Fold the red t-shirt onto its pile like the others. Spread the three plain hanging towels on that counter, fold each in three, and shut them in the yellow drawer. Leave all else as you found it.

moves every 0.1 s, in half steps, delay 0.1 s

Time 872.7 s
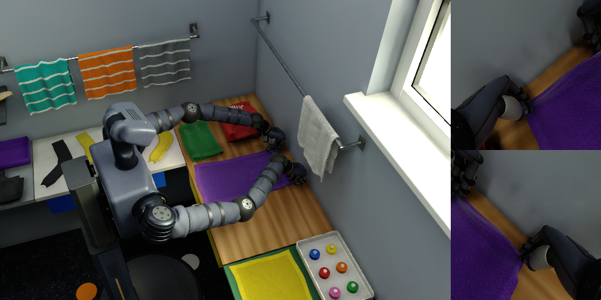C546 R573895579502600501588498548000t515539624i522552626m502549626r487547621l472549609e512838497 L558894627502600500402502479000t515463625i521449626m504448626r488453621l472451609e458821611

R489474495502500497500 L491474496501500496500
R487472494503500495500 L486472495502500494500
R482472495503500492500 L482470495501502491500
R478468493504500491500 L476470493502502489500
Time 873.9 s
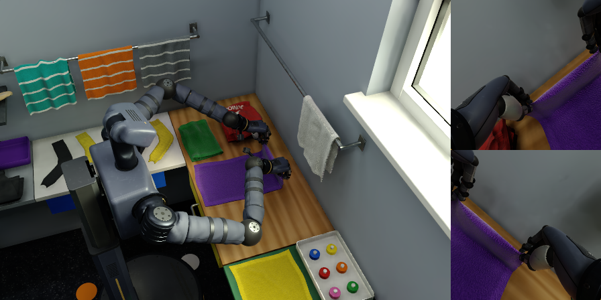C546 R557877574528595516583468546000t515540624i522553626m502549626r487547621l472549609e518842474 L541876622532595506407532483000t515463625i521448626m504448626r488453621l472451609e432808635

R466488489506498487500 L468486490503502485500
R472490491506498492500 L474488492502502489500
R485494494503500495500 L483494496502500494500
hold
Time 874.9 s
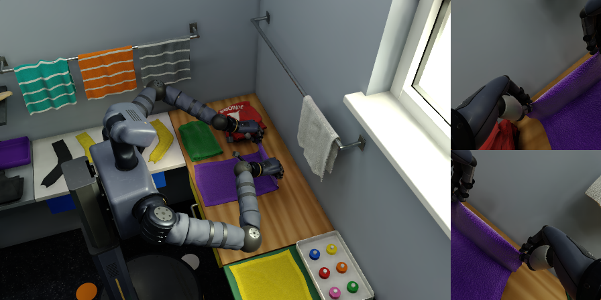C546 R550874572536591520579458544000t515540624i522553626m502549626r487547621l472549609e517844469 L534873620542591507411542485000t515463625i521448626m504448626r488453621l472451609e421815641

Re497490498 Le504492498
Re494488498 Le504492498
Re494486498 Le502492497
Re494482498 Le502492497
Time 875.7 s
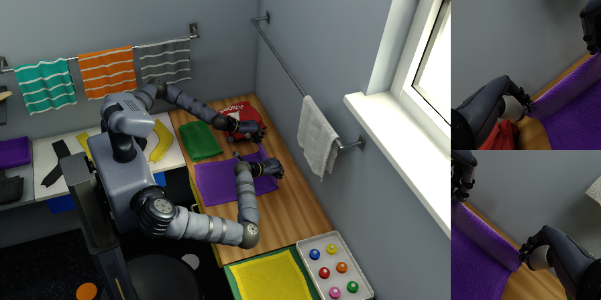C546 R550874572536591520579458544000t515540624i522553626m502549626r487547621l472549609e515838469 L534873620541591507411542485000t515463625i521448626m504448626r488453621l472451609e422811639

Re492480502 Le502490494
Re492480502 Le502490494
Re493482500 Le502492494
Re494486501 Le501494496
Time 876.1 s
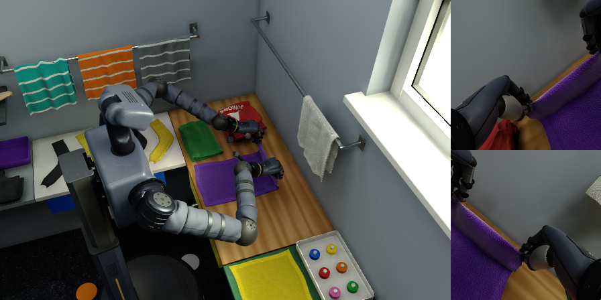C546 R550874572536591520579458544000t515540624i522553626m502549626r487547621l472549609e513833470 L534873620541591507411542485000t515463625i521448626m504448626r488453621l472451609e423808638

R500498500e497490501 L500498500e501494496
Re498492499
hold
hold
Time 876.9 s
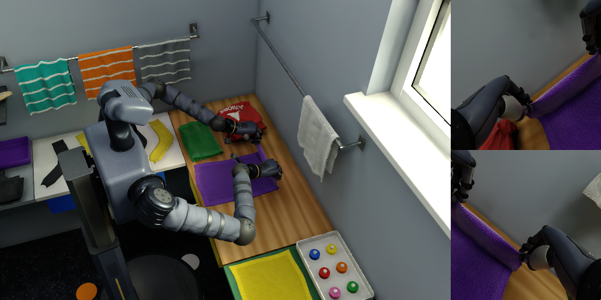C546 R548875571539589523578455543000t515540624i522553626m502549626r487547621l472549609e511832468 L532874619545589507412546486000t515462625i521448626m504448626r488453621l472451609e419810638

R460514487510500482500 L463516490504502481500
R460518487511500481500 L462518488503502478500
R460520485512498479500e479526485 L462520488502502475500
R460520485512498479500 L460522487504504476500
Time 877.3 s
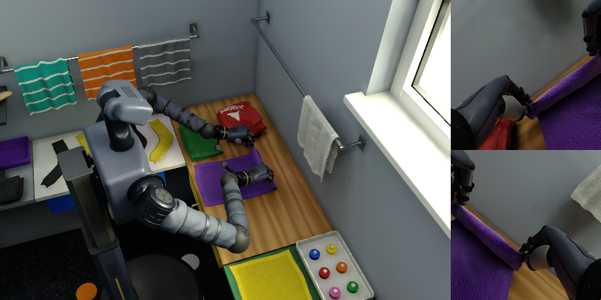C546 R540877569551581529570442540000t515541624i522553626m502549626r487547621l472549609e506839464 L525877617558581508420558488000t515462625i521448626m504448626r488453621l472451609e407822637

R460522487511498481500 L460524487503504478500e456542482
R462524488510498485500 L465526488502502482500
R467526487509498487500 L468526490502502482500
R469528489507498486500 L471528490501502484500
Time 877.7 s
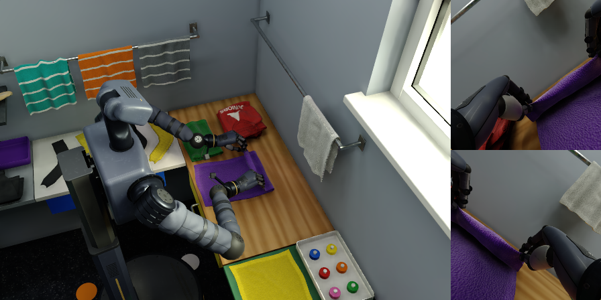C546 R532882566561570537560429536000t515541624i522553626m502549626r487547621l472549609e501845462 L516882614570571509430571491000t515462625i521448626m504448626r488453621l472451609e397832633

R471526490506500487500 L471526490502502487500
R472524491507500490500 L472522491502502487500
R476518493506498492500 L477518491502500489500
R478514493503498495500 L480514491502500494500
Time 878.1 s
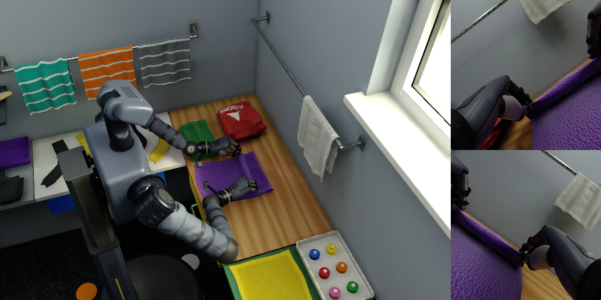C546 R525887564567562541553422532000t515541624i522553626m502549626r487547621l472549609e496850461 L510887612578562509438578493000t515462624i521448626m504448626r488453621l472451609e393836630

R483512493502500497500e493504503 L481510492501500496500
R485510494502502497500 L483510496499500497500
L492506497
R497502498500500500500
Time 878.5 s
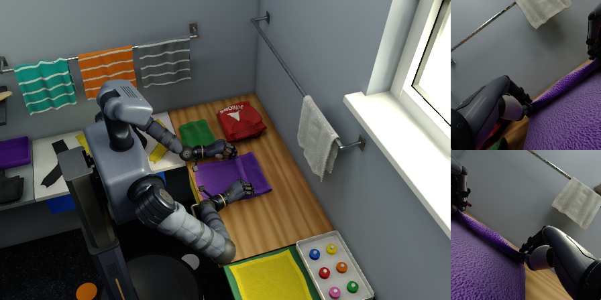C546 R521890562569559542550419531000t515541624i522553626m502549626r487547621l472549609e494851462 L506890611580559509441581494000t515462624i521448626m504448626r488453621l472451609e391837629

hold
hold
hold
hold
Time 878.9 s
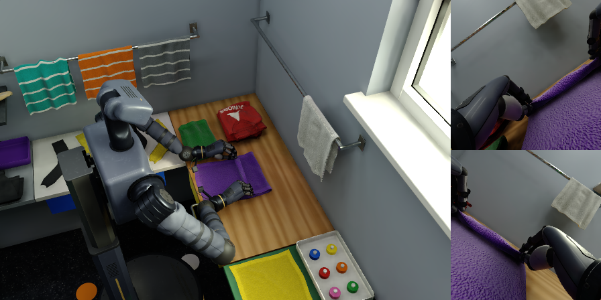C546 R521890562569559542550419531000t515541624i522553626m502549626r487547621l472549609e494851461 L506890611580559509441581493000t515462624i521448626m504448626r488453621l472451609e391837629

R497498501t504533482i497479490m503490494r500502500l500502500 L496498499t505464481i498521490m501510494r500498501l500498500
R496498499t502514493i499494496m502500497r499511501l499507501 L493498500t502482492i500506496m500499498r499491501l499493501
R494498498499500502500t500492500i499512500m501514500r499516501l499518501 L491498499t500505499i500489499m500488499r499479502l499482501
R492496497t499483501i499515499m502518500r500516501l500519500 L489496498t500514500i499484499m500488499r500485500l500480500
R491494496499500502500t500480502i499514499m502517500r501508499l501513499 L489494498t500517501i499484499m500487500r501492499l501487499
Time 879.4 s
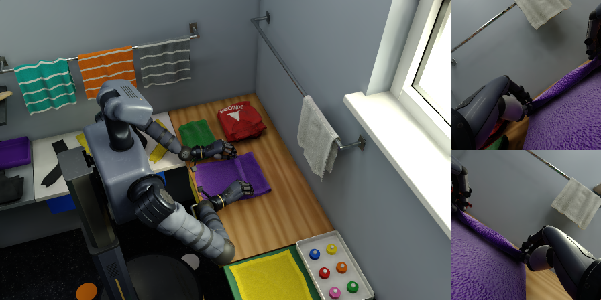C546 R520890562569559542550419531000t515541623i522557626m502555625r487556622l471557610e494851461 L505889611580559509441581493003t515461623i522444626m504442625r487443623l471442610e390837629

R491492496t500488501i499507500m502509500r501508499l501507499 L489492498501500503500t500511501i500491500m500493501r501495499l501494499
R491490496497500505500t500497500i500502500m501502500 L488490497500500507500t500504500i500498500
R489488495494500508500 L488488497499500509500
R486482495493500510500 L488484497499498512500t500499500
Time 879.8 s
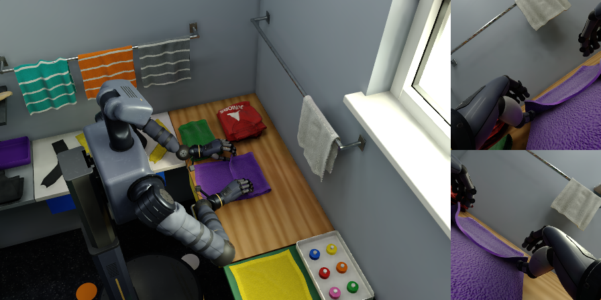C546 R518888561567561541552421532032t515523624i521570626m504570626r488568621l472571609e494851460 L502888610579561509439579493031t515476624i521429625m504430626r488432622l472429609e387835630

R488478497492500512500 L489480495499500516500
R495478497492500516500 L492476497498500518500
R501476498489500519500e519484496 L500474500496498519500
R509474504487502523500e524480504 L512474501496498527500
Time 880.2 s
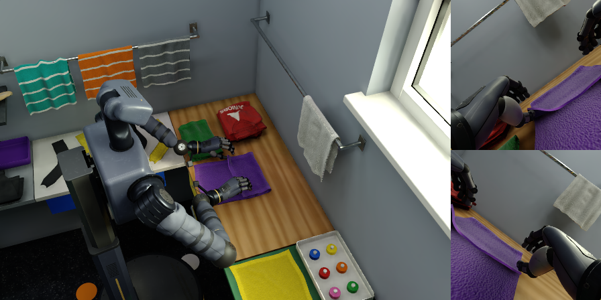C546 R515884560561570537560429537030t515524624i521570625m504569626r488570621l472572609e495850457 L500884609571570509431572492030t515476624i521430625m504430626r488431622l472428609e384830633

R519472508485502526500 L521472505496498531500
R525474510485502526500 L525472505497498529500
R529474510484500523500 L527476506496498527500
R529476510486500520500 L528478509496498524500
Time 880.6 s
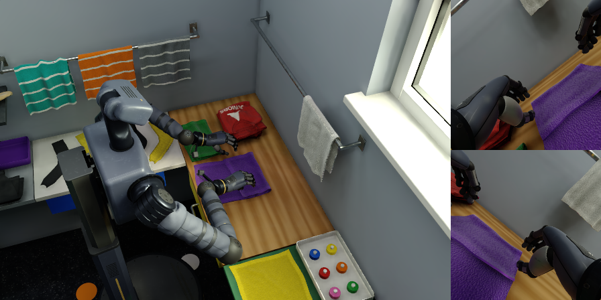C546 R518879561547584528572445543030t515524624i521570625m504569626r488570621l472572609e500845459 L503879610555583508418556489030t515475624i521430625m504430626r488431622l472428609e390822638

R525480510490502518500 L524480507498498521500
R514488505 L515488503498498513500
R504496501499500502500
L498500499500500500500
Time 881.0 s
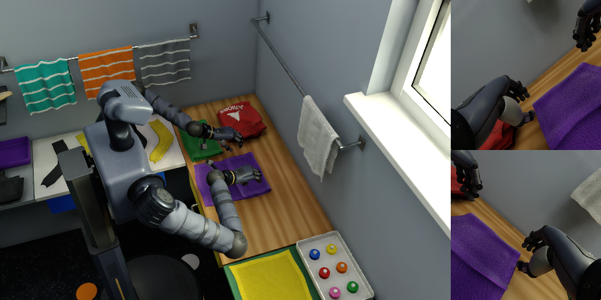C546 R523875563537591521578458546030t515524624i521570625m504569626r488570621l472572609e504841461 L508875611542590506411543487030t515475624i521430625m504430626r488431622l472428609e397816641

R498500499500500500500
R500500500
R502500501499500502500t500496500i500504500m500504500r500504500l500504500 L503500502t500505500i500496500m500496499r500495500l500495500
R514500505495500507500t500491500i500509500m500509500r500509500l500509500 L514498505498500506500t500509500i500491500m500491499r500490500l500491500
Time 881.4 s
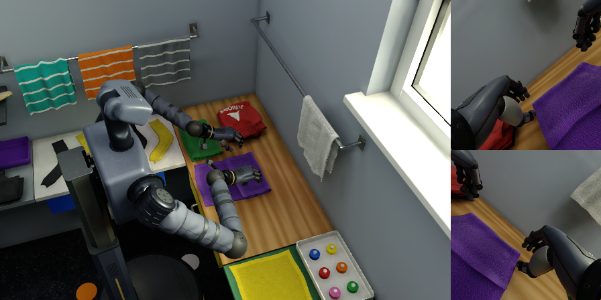C546 R523875563537591521578458546030t515524624i521570625m504569626r488570621l472572609e504841461 L507875611542590506410543487030t515475624i521430625m504430626r488431622l472428609e397816641

R525500510494500513500e517480511 L527498506497500515500m500492500
R534502514490500518500 L536502508497498522500
R540504513488500521500 L541506511498498525500
R541504514486500524500 L541506511495498528500e573458496
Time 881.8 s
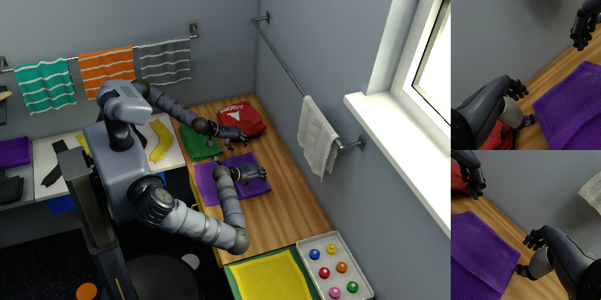C546 R528875564528594516581467548047t515516624i521578625m504578626r488578621l472580609e507838464 L512875613533594505407533486047t515484624i521422625m504422625r488421622l472420609e405812641

R540506515485500526500 L541506511494498530500
R536510515485500526500 L539508510495498528500
R531514511486500524500 L533514508495500528500
R528516509488500521500 L527518506496500527500
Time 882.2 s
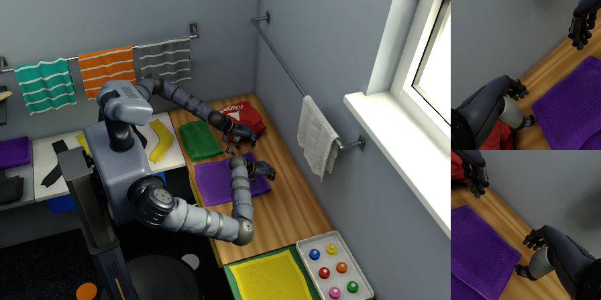C546 R536878567509599505586489550048t515515624i521579625m504578626r488579621l472581609e510833471 L521877615512599502402512484048t515484624i521421625m504421625r488421622l472420609e421804639

R525522510489500519500 L524522504497500522500
R519526508490500518500 L519526504496500519500
R515526506493500514500 L517526504498498518500
R513524506492500512500 L512524501497498515500
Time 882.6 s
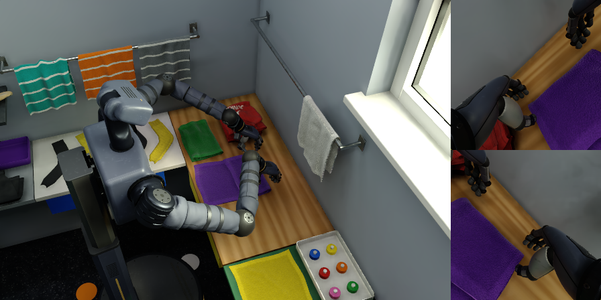C546 R540882569493600496586508551048t515515624i521579625m504578626r488579621l472581609e511830478 L525882616494600499402493484048t515484624i521421625m504421625r488421622l472420609e433802634

R508520503493500510500 L507520500497500512500
R504510501 L503512502
hold
hold
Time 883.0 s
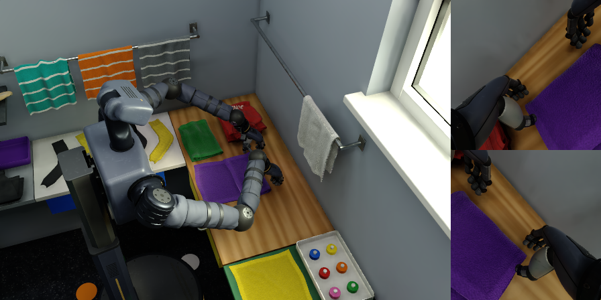C546 R542887570486599492585516550048t515515624i521579625m504578626r488579621l472581609e510830482 L527887617485599497403484484048t515484624i521421625m504421625r488421622l472420609e438804630

R498500499
hold
hold
R500508500e502496501 L498508499
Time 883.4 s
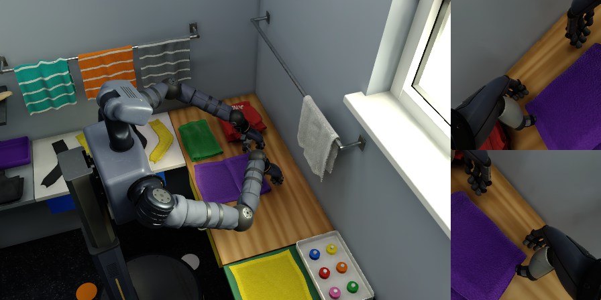C546 R542887570486599492585516550048t515515624i521579625m504578626r488579621l472581609e510830482 L527887617485599497403485484048t515484624i521421625m504421625r488421622l472420609e438804630

R500516500 L498516499502500501500
R500520500 L498522499
R498524499 L498522499
R500522500 L499520497e506506495
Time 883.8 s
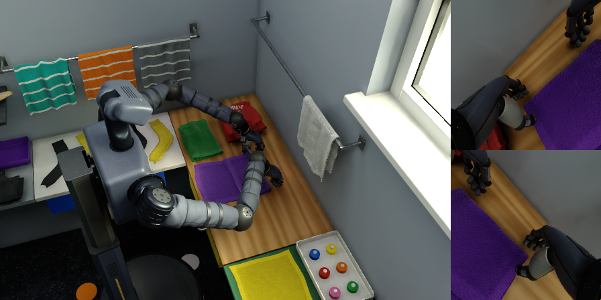C546 R542890570486599492585516550048t515515624i521579625m504578626r488579621l472581609e510830482 L527890617484599498403484484048t515484624i521421625m504421625r488421622l472420609e439805629

R500518500 L500518500e506504495
R498512499 L500510500
hold
R500500500
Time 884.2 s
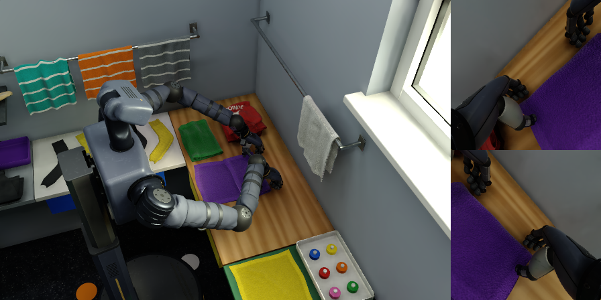C546 R542894570486599492585516550048t515515624i521579625m504578626r488579621l472581609e508832483 L527893617484599498403484484048t515484624i521421625m504421625r488421622l472420609e440807628

hold
Rt500506500i500496500m500495500r500496500l500496500 Lt500495500i500504500m500504500r500505500l500504500
Ri500495500r500495500l500495500 Lt500494500m500505500
Rt500506500i500495500m500495500r500495500l500495500 L500500500i500504500m500505500r500506500l500505500
Rt500504500i500495500m500494500r500495500l500495500 Lt500496500i500504500m500505500r500506500l500505500
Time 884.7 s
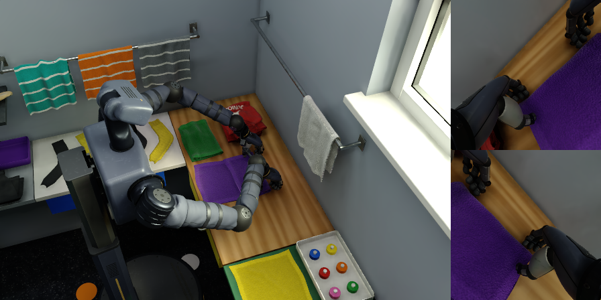C546 R542894570486599492585516550040t515520624i521575625m504574626r488575621l472577609e508832483 L527894616484599498403484484041t515480624i521424625m504425625r488425622l472423609e440807628

Rt500504500i500495500r500495500l500495500 Lt500496500i500504500m500505500r500506500l500505500
Ri500495500m500494500r500495500l500495500 Li500504500m500505500r500506500l500505500
Rt500504500i500495500m500494500r500495500l500495500 Lt500496500i500504500m500505500r500506500l500505500
Rt500504500i500495500m500494500r500495500l500495500 Lt500496500i500504500m500505500r500506500l501505500
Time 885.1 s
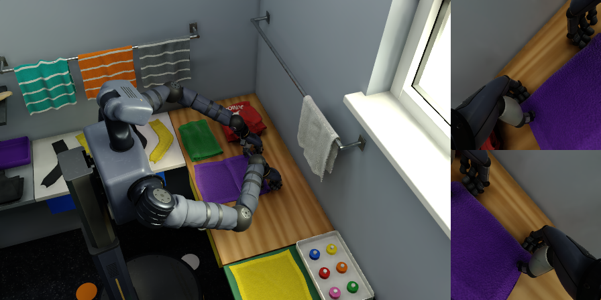C546 R542894570486599492585516550029t515524624i521569625m504568626r488569621l472571609e508832483 L527894616484599498403484484031t515476624i521429625m504431625r488432622l472429609e440807628

Rt500504500i500495500m500494500r500495500l500495500 Lt500496500i500504500m500505500r500506499l501506500
Rt500504500i500495500m499494500r500495500l500495500 Lt500496500i500504500m500505500r500506499l500505500
Rt500504500i500495500m499494500r500495500l501494500 Lt499496500i500504500m500505500r500506500l500505500
Rt500504500i500494500m500494500r500495500l501494500 Lt499496500i500504500m500505500l500505500
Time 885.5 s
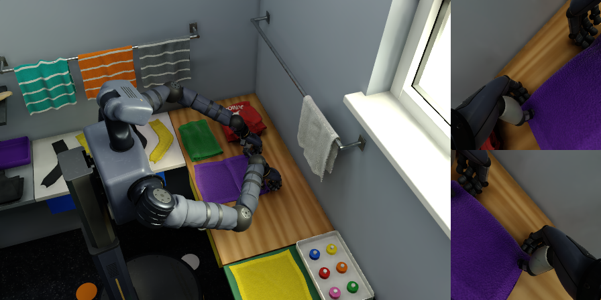C546 R542894570486599492585516550018t515529624i521563626m504560626r488563621l472564609e508832483 L527894616484599498403484484021t516471624i521434625m504437625r488440621l473436609e440807628

Rt500505500i500494500m500494499r500495500l500494500 Lt500495500i500504500m500505500r500505500l500506500
Rt499505500i500494500m500493499r500495500l500495500 Lt500495500i500504500m500505500r500505500l500506500
Rt499506500i500494500m500493499r500495500l500495500 Lt500495500i500504500m500505500r500505500l500506500
Rt499507500i500493500m501492499r500495500l500494500 Lt500495500i500504500m500506500r500505500l500506500
